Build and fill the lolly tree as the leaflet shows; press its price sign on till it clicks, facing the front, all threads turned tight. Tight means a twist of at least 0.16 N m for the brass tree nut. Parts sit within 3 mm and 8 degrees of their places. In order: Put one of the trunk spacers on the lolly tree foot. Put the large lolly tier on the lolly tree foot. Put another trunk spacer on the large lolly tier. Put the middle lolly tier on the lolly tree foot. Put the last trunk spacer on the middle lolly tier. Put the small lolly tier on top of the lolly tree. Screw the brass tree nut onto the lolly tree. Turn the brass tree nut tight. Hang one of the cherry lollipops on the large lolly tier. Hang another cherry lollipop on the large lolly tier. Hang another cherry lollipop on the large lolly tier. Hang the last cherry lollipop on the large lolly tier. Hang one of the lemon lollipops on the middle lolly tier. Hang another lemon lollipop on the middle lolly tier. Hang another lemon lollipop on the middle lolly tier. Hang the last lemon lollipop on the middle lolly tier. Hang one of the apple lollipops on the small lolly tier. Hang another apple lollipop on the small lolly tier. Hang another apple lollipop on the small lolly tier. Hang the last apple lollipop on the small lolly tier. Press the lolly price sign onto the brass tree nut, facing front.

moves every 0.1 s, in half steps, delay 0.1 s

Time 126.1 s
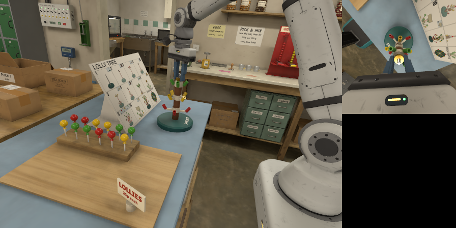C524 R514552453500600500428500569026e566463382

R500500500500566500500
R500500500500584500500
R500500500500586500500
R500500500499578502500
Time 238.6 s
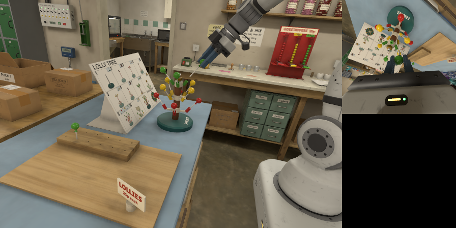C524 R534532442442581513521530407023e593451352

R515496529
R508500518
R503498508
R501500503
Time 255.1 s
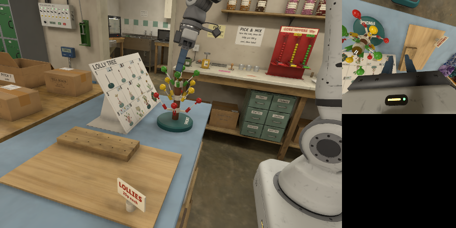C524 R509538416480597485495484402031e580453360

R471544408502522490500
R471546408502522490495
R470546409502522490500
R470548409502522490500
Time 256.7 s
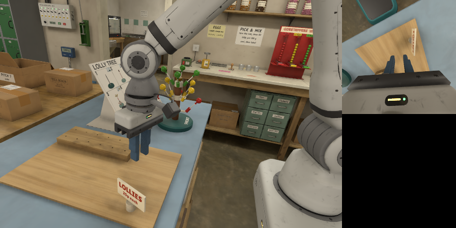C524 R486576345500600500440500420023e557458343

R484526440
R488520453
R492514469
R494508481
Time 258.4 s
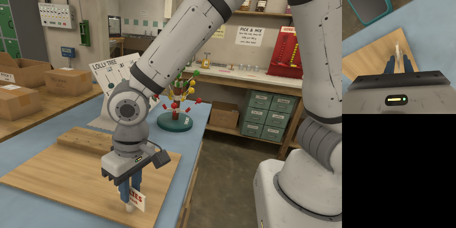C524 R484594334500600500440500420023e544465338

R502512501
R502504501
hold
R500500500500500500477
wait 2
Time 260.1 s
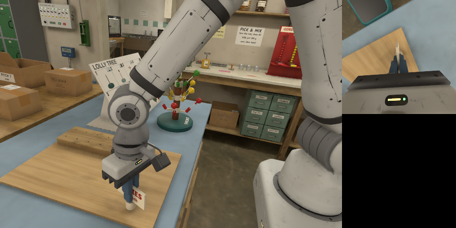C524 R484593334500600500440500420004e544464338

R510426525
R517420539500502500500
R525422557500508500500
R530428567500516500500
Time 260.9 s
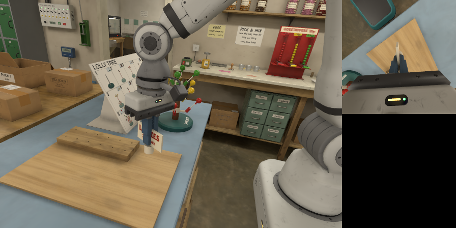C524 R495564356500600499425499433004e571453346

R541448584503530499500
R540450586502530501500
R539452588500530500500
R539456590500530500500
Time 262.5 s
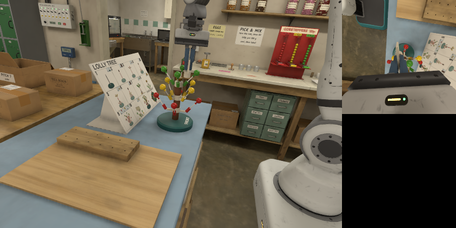C524 R520534430500600499401500511004e579454362

R498488589500520500500
R494494577503512499500
R491498563503506499500
R490502550
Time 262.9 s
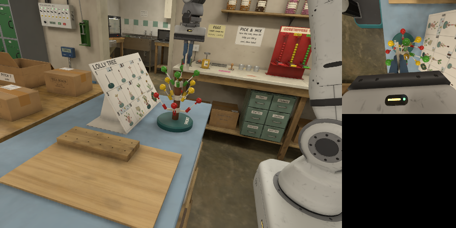C524 R519532446500600500402500521004e573458373

R492502533
R493502519
R497500507
hold
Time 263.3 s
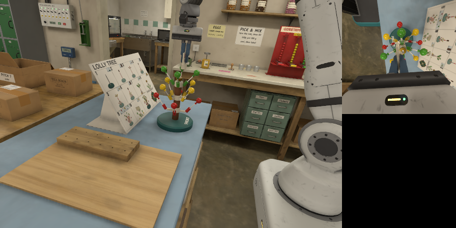C524 R517533451500600500402500521004e571460377

hold
R500500500
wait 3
R495504502
R489512506
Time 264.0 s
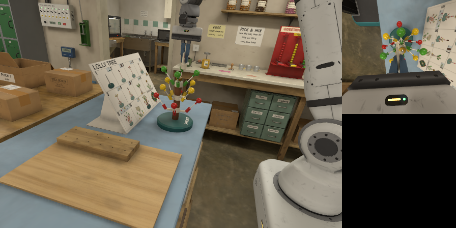C524 R517533451500600500402500521004e571460377

R486520510500498500500
R486524510
R492522505
R495520502
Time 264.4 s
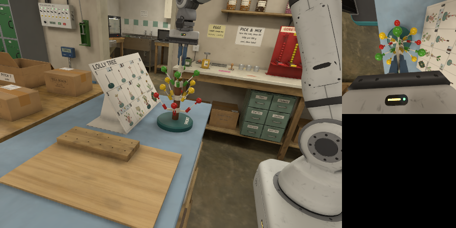C524 R515537453500600500402500520004e568461379

R500516500
R500512500
hold
R500502500
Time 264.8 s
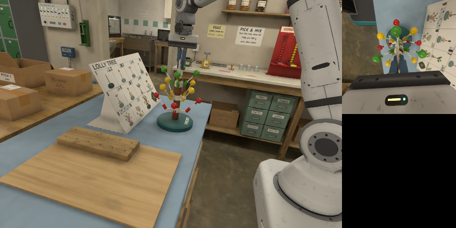C524 R514540453500600500402500520004e568462380

hold
hold
R501506498
R503512499
R502518501
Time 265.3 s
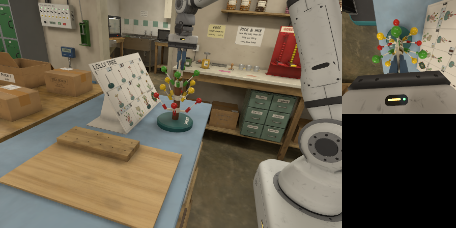C524 R514541453500600500402500520004e568462380

R502518501
R502516501
R503516499
R503516499
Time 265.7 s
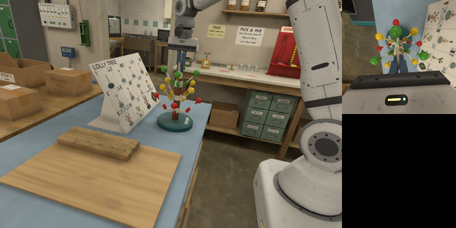C524 R514543453500600500402500520004e568462381

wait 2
R503512499
R503506499
R502500501
R502496501
R502494501
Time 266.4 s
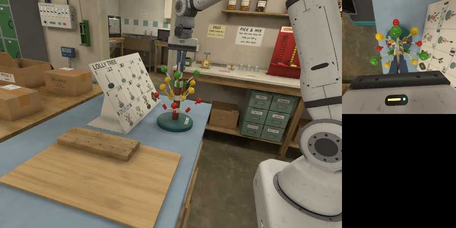C524 R514543453500600500402500520004e568462380

hold
hold
R502498501
R502500501501500498526
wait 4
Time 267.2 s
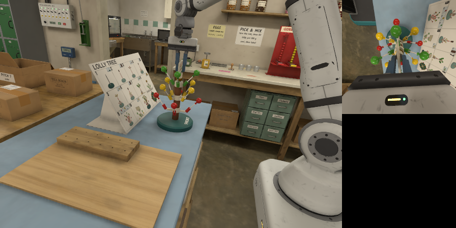C524 R515543453501600500402501520025e567462381

hold
hold
R501490498
R501478498
R500458500
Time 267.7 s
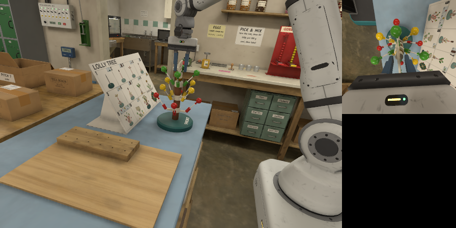C524 R515542453501600500402501520030e568462380

R502442501500500500506
R506430496
R511426487500500500520
R517424477
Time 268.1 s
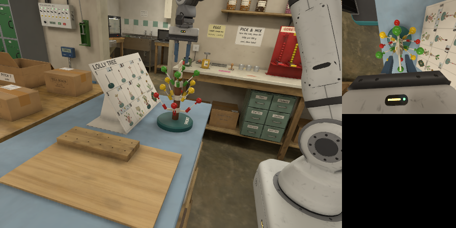C524 R515530452501600500402501520040e570460377

R525428469500500500520
R528432466
R529438468500500500511
R523452474
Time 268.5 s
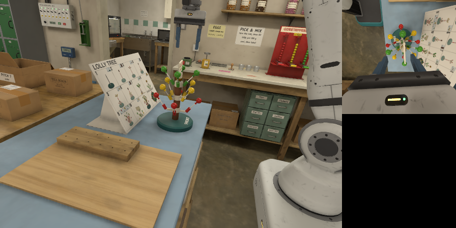C524 R520516446501600500402501520069e575456371

R515470484
R505486491
hold
hold
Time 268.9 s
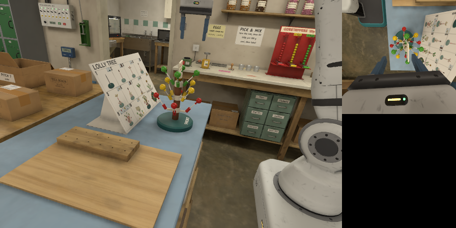C524 R523510443501600501402500520070e577455368

hold
hold
hold
hold
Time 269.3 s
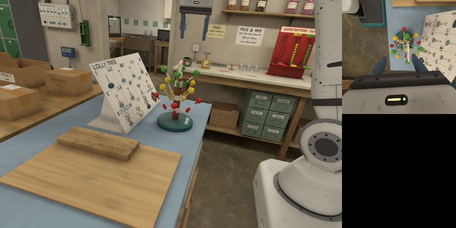C524 R522510443501600500402501520070e577455368

hold
hold
hold
hold
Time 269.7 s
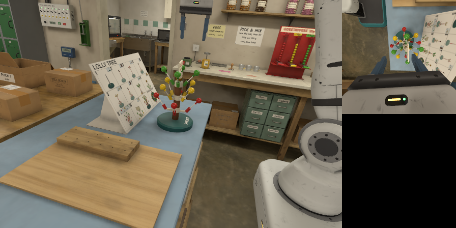C524 R522510443501600500402501520070e577455368

done
